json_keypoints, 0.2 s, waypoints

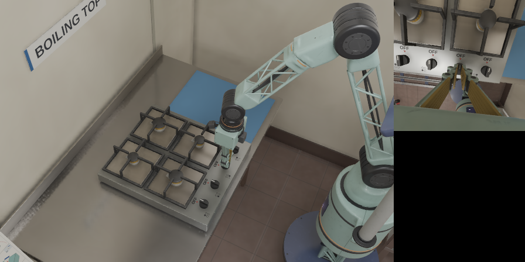R 579 186 931, 0 0 -100, 0 -100 0, 10. Camera 269 1171 2376, 26 -57 -78, -89 -45 3
{"arm": {"points": [579.9, 185.9, 1051.0, 579.5, 200.9, 930.9, 579.4, 170.6, 931.0]}}

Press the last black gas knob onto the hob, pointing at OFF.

{"arm": {"points": [579.8, 186.1, 1044.5, 579.6, 195.9, 924.5, 579.6, 175.9, 924.5]}}
